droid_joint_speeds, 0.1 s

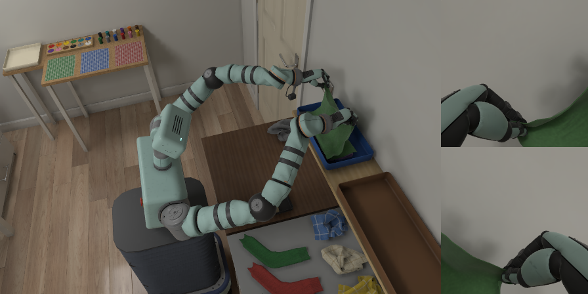R joints 116 48 -59 64 68 -69 67, 730 -127 1328, 65 9 -76, 76 0 65, 0, tips 13 35 105, 17 42 105, 4 40 106. L joints 130 44 -88 61 77 -58 77, 729 76 1325, 65 -9 -75, -76 1 -65, 0, tips 12 -35 105, 17 -42 105, 3 -38 105. Torso joints 202. Base. Camera 181 -884 2262, 8 64 -76, 97 -22 -9

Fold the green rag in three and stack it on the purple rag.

[-0.08, -0.09, -0.02, -0.15, -0.12, 0.19, -0.07, 1.00, 0.000, 0.000, 0.000, 0.000, 0.000, 0.000, 0.000, 0.000, 0.000, -0.13, -0.12, 0.00, -0.22, -0.10, 0.18, -0.10, 1.00, 0.000, 0.000, 0.000, 0.000, 0.000, 0.000, 0.000, 0.000, 0.000, 0.000, 0.000, 0.000, 0.00]
